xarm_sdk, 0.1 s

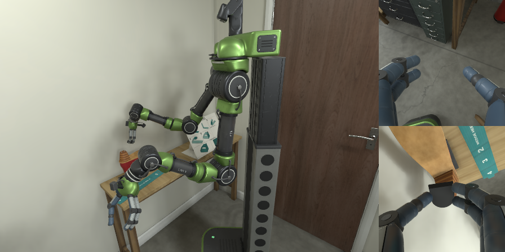R 693 -197 278, 24 11 -96, -46 89 -1, 28, tips 0 -22 144, 12 23 146, -12 22 146. L 467 512 298, 11 66 -74, 93 -33 -16, 64, tips 0 41 146, 12 -40 146, -12 -40 147. Base. Camera 160 1003 830, 10 -93 -36, -99 -8 -6
right.set_servo_cartesian([693.4, -196.9, 277.5, -179.5, 15.3, -152.7])
right.set_gripper_position(186)
right.move_thumb(0.0, -22.4, 144.0)
right.move_index(11.5, 22.5, 146.3)
right.move_middle(-11.5, 22.0, 146.0)
left.set_servo_cartesian([466.9, 511.8, 298.4, -167.9, -40.6, 62.6])
left.set_gripper_position(430)
left.move_thumb(0.0, 41.0, 145.6)
left.move_index(11.5, -40.0, 146.4)
left.move_middle(-11.5, -39.7, 146.7)
base.move(0.0, 0.0, 0.0)

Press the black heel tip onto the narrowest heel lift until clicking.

right.set_servo_cartesian([740.1, -158.2, 257.8, -179.3, 8.7, -137.0])
right.set_gripper_position(86)
right.move_thumb(0.0, 2.9, 133.8)
right.move_index(11.5, -2.3, 136.3)
right.move_middle(-11.5, -0.7, 137.3)
left.set_servo_cartesian([466.9, 511.7, 298.4, -167.9, -40.6, 62.6])
left.set_gripper_position(431)
left.move_thumb(0.0, 41.6, 145.2)
left.move_index(11.5, -40.0, 146.3)
left.move_middle(-11.5, -40.6, 146.8)
